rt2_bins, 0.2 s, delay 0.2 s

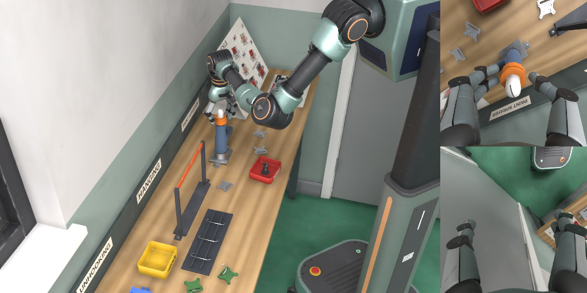R 408 -457 413, 0 0 -100, 0 100 0, 126, tips 0 -75 146, 12 74 147, -12 74 147. L 441 420 182, 0 0 -100, -17 98 0, 49, tips 0 34 145, 12 -32 146, -12 -32 146. Base. Camera -872 1089 1233, 70 -35 -63, -46 -89 -1

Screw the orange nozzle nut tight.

0 128 128 128 128 128 128 0 128 128 128 128 128 128 128 128 128 128 128 128 128 128 214 154 128 128 128 128 128 128 128 128 128 128 128 128
